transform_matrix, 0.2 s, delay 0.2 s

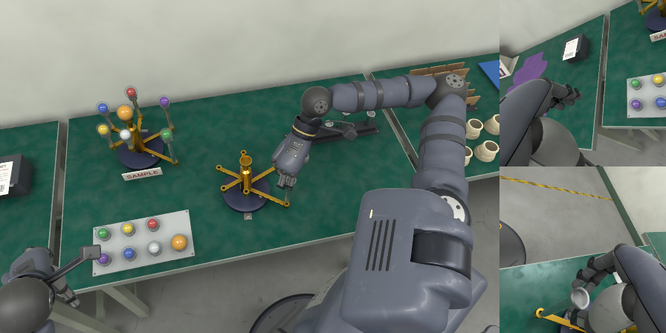R 376 -164 181, 0 -1 -100, -25 97 -1, 20, tips 15 29 124, 24 64 126, 6 64 125, -10 43 56, -22 42 51. L 474 381 311, 0 0 -100, -100 0 0, 96, tips 15 12 123, 21 -106 124, 4 -106 125, -13 -107 122, -28 -104 102. Base. Camera 98 242 1008, 39 -36 -85, -67 -74 1
right matrix: -0.969 -0.249 -0.001 0.376 -0.249 0.969 -0.006 -0.164 0.003 -0.005 -1.000 0.181; gripper: 0.020; thumb: 0.015 0.029 0.124; index: 0.024 0.064 0.126; middle: 0.006 0.064 0.125; ring: -0.010 0.043 0.056; little: -0.022 0.042 0.051
left matrix: 0.000 -1.000 0.000 0.474 -1.000 0.000 -0.001 0.381 0.001 0.000 -1.000 0.311; gripper: 0.096; thumb: 0.015 0.012 0.123; index: 0.021 -0.106 0.124; middle: 0.004 -0.106 0.125; ring: -0.013 -0.107 0.122; little: -0.028 -0.104 0.102
base: 0.000 0.000 0.000

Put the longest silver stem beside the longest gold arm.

right matrix: -0.969 -0.249 -0.002 0.373 -0.249 0.969 -0.005 -0.162 0.003 -0.005 -1.000 0.178; gripper: 0.006; thumb: 0.017 0.048 0.117; index: 0.022 0.053 0.122; middle: 0.006 0.055 0.122; little: -0.021 0.042 0.051
left matrix: 0.000 -1.000 0.000 0.474 -1.000 0.000 0.000 0.381 0.000 0.000 -1.000 0.311
